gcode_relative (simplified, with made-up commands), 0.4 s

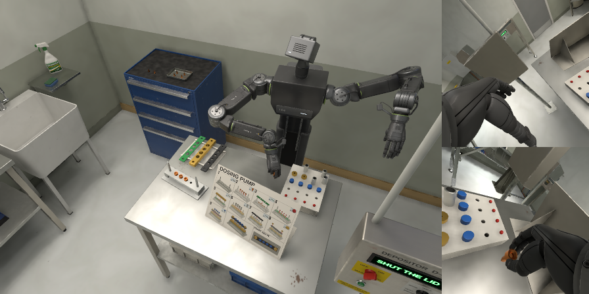R 450 -17 1034, 0 0 -100, 86 50 0, 15, tips 13 26 104, 20 55 105, 5 53 105, -8 35 48, -18 35 43. L 392 413 1303, 0 0 -100, -100 0 0, 81, tips 13 10 103, 18 -89 104, 3 -90 105, -11 -90 102, -24 -88 86. Base. Camera 1384 92 2197, -64 -27 -72, -34 94 -5

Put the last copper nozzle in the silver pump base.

T1 G91 G1 X4.5 Y-87.0 Z7.4 A0.0 B0.0 C0.0 S0.7
